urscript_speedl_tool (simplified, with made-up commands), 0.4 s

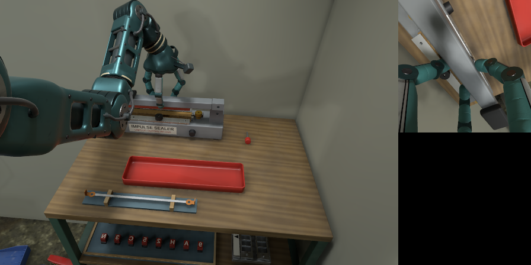R -92 440 696, -2 100 -5, -90 -4 -44, 43, tips 0 -31 152, 22 13 155, -28 16 153. Base. Camera 574, 2 63 78, 100 -4 0

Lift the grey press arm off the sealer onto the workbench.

speedl(in_tool([0.118, 0.067, 0.118, -0.02, -0.06, 0.00]), a=5)
rq_move(207)
set_thumb([0.000, 0.000, 0.000])
set_index([0.000, 0.000, 0.000])
set_middle([0.000, 0.000, 0.000])
set_base([0.000, 0.000, 0.000])
